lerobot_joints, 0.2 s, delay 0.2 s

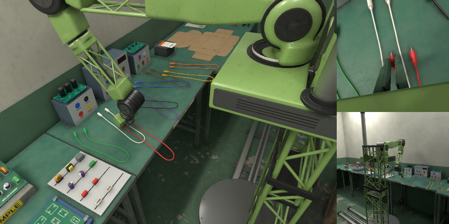R joints -14 81 128 16 -57 16, 663 92 6, 48 -12 -87, -25 -97 0, 12. Torso joints 979. Base. Camera 39 679 790, 39 -65 -65, -88 -47 -5
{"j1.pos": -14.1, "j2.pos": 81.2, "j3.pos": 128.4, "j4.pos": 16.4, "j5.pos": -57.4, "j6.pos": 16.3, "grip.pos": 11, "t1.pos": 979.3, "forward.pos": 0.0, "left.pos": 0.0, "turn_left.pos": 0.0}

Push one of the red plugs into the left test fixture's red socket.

{"j1.pos": -14.3, "j2.pos": 78.3, "j3.pos": 128.0, "j4.pos": 15.8, "j5.pos": -54.4, "j6.pos": 14.0, "grip.pos": 0, "t1.pos": 979.3, "forward.pos": 0.0, "left.pos": 0.0, "turn_left.pos": 0.0}
